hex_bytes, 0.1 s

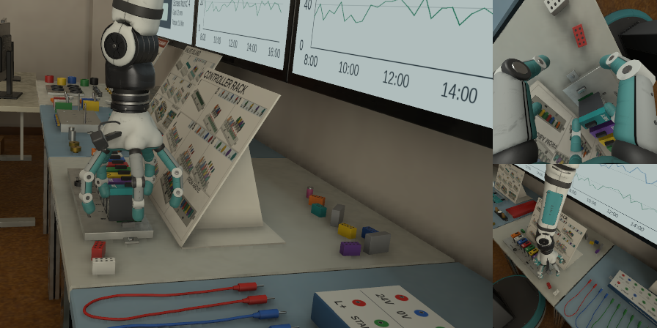R -164 307 943, 5 100 1, -33 0 95, 118, tips 0 -72 146, 68 -22 147, 36 55 147, -35 54 147, -68 -22 147. Base. Camera 1160, 2 24 97, 100 -9 0

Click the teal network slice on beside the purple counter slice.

8008008008008008004A88008008008008008008118017FF7F27FC80D800800800800800800
